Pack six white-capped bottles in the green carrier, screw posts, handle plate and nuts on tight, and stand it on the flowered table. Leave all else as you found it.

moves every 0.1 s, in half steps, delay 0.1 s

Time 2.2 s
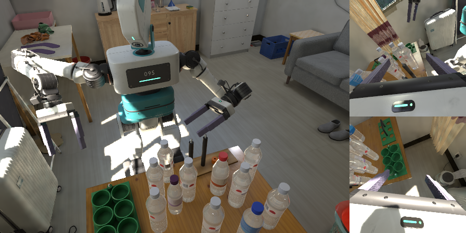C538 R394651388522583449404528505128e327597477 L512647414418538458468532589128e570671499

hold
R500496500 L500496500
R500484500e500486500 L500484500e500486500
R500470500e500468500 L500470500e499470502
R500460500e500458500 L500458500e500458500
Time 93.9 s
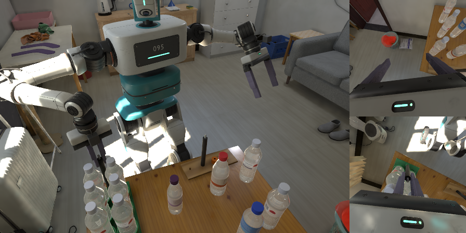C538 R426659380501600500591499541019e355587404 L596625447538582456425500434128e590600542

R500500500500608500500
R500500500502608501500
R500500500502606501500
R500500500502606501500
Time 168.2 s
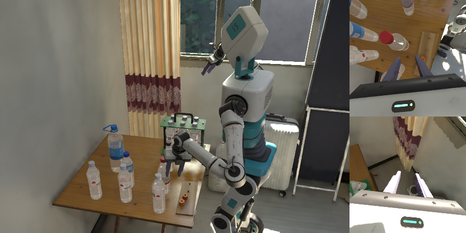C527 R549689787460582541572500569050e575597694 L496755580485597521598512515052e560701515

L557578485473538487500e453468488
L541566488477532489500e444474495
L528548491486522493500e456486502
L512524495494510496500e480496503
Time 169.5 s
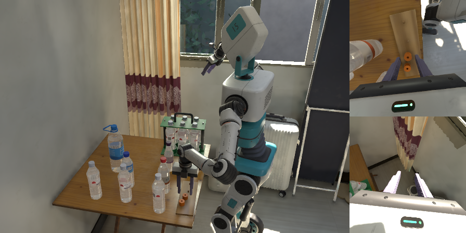C527 R549689787460582541572500569050e575597694 L510781577500600500598500480052e548696514

L500536500
L502526500
L500514500
hold
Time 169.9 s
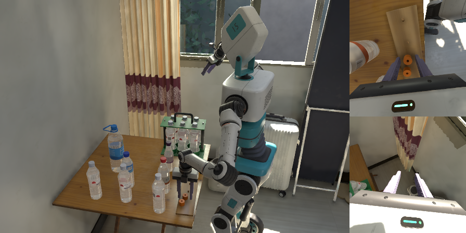C527 R549689787460582541572500569050e575597694 L511788577500600500598500480052e549700516

L500500500500500498500
hold
hold
hold
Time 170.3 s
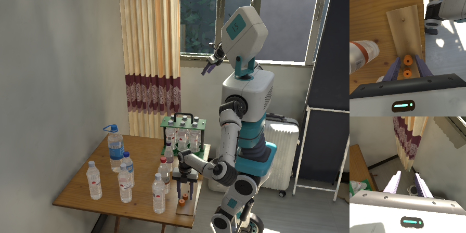C527 R549689787460582541572500569050e575597694 L510788577501600500598499480052e549700516

hold
L500500500500500500460
L500500500500500500460
L500500500500500500460
L500500500500500500460
L500500500500500500472
hold
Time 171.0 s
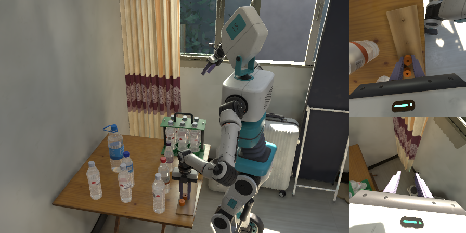C527 R549689787460582541572500569050e575597694 L510788577501600500598499480027e549700516

L500488504
L497464512
L491442528500490500500
L487430549500474500500e479532525
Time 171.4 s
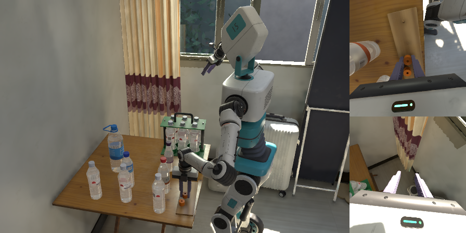C527 R549689787460582541572500569050e575597694 L510783579501600500598499481027e547700516

L485424565500458500500e472558546
L484424573500448500500e451556557
L482428575500442500500e427538560
L482428577500438500500e413524567
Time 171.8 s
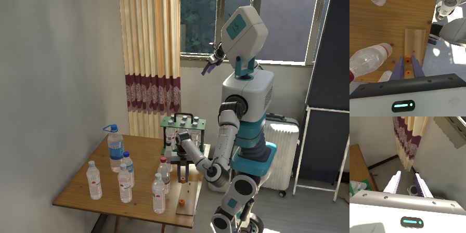C527 R549689787460582541572500569050e575597694 L507766593500600500599500515027e536710528

L480430577502432498500e410514573
L480430577502428500500e408502577
L480430579502424500500e404480577
L478432581502422500500e402456573
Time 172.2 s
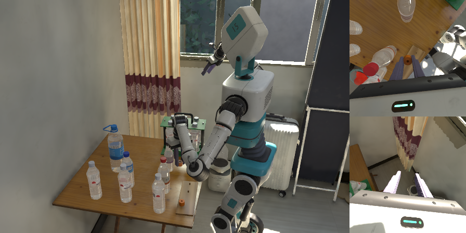C527 R549689787460582541572500569050e575597694 L503751610500600500579500562027e515711545

L476436583500420500500e406442575
L477440587502418500500e420442580
L477444591502418500500e436448585
L477450593502418500500e446448587
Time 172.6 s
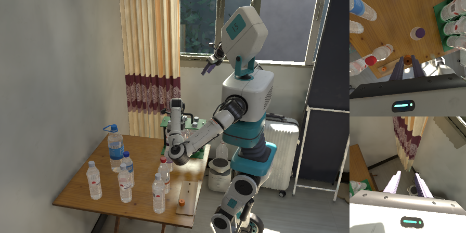C527 R549689787460582542572500569050e575597694 L498739626500600500536500593027e501702558

L477458597502418500500e454440582
L477466599502418500500e460430580
L475474601502418502500e468422578
L475482601502420502500e478422577
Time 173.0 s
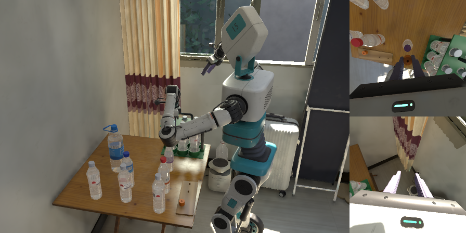C527 R549690787460582541572500569050e576597694 L493729650501600499468501595027e488684582

L475490603502424500500e488424579
L473498604502428500500e500444584
L471502604502430502500
L473508606504434502500
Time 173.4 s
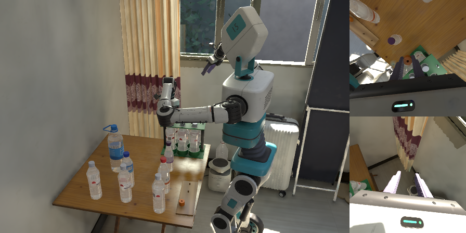C527 R549689787460582541572500569050e576597694 L487727672501600499422501562027e488671602

L475510605504440502500
L475514605502446502500
L479518591502456502500
L484522569502472502500
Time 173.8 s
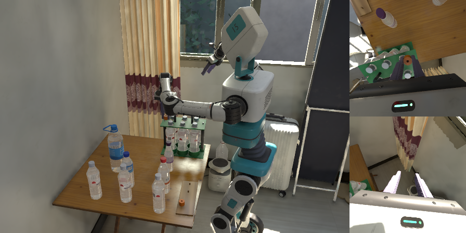C527 R549689787460582542572500569050e576597694 L481729695501600500403501523027e498669624

L488518541502486502500
L497510516
L500506504
hold
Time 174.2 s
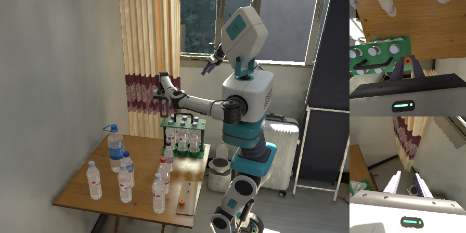C527 R549689787460582541572500569050e576597694 L479732702500600500401500513027e502669630

hold
hold
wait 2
L502500498500498500500
hold
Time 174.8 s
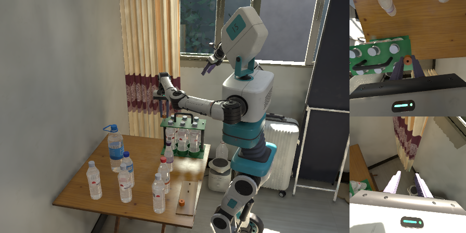C527 R549689787460582541572500569050e576597694 L479732702500600501401500513027e502669630

L500500500
hold
hold
L498502502
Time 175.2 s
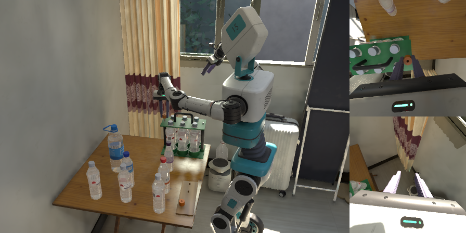C527 R549689787460582541572500569050e576597694 L480732702500600501401500513027e502669630

L498504504
L500508504
L500514502
L500516500
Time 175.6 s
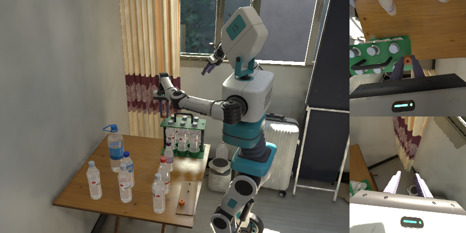C527 R549689787460582541572500569050e576597694 L479733703500600501401500513027e503669631

L500514500
L500508500
L500504500
hold
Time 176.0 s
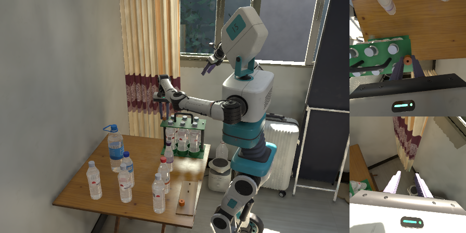C527 R549689787460582541572500569050e576597694 L479736703500600501401500513027e503671631

hold
L500506500
L500512500500508500500
L500510500500546500500
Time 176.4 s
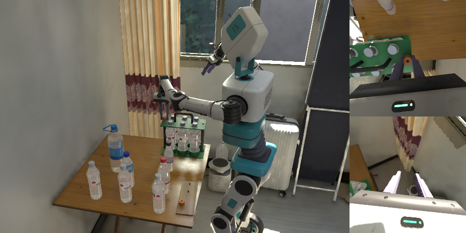C527 R549689787460582541572500569050e576597694 L479737703500600501401500513027e503671631

L498506502500586502500
L498506502500604502500
L500506502500606502500
L500506500502608502500
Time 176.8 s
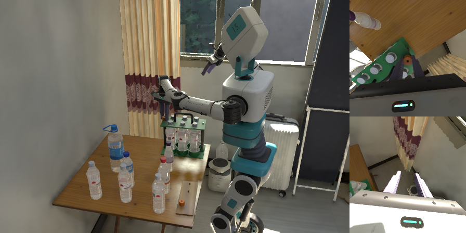C527 R549689787460582541572500569050e576597694 L479737703500600500427500569027e503671632

L500506500502608502500
L500506502500608502500
L500506502500608502500
L500506500502608502500
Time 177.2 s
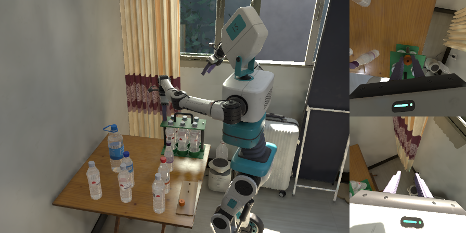C527 R549689787460582541572500569050e576597694 L479737703500600500499500600027e503670632

L500506500502608502500
L500506500500608502500
L500506500500608502500
L500506500500608502500
